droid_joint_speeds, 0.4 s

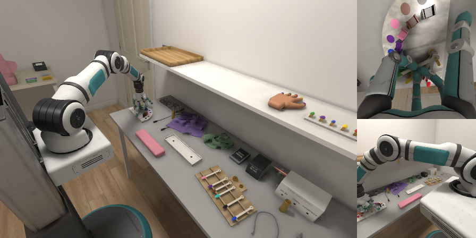R joints -38 70 57 -1 53 -75, 609 426 38, 0 -1 -100, -39 92 -1, 6, tips 0 -11 133, 105 -34 136, 7 9 133, -7 9 134, -103 -34 137. Torso joints 749. Base. Camera 17 -599 745, 58 59 -57, 73 -68 4

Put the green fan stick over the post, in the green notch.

[0.00, 0.00, -0.01, 0.00, 0.00, 0.00, 0.98, 0.000, -0.002, 0.003, -0.005, 0.002, 0.004, 0.003, 0.002, 0.002, -0.004, 0.003, 0.005, 0.000, 0.000, 0.000, 0.000, 0.000, 0.000, 0.000]
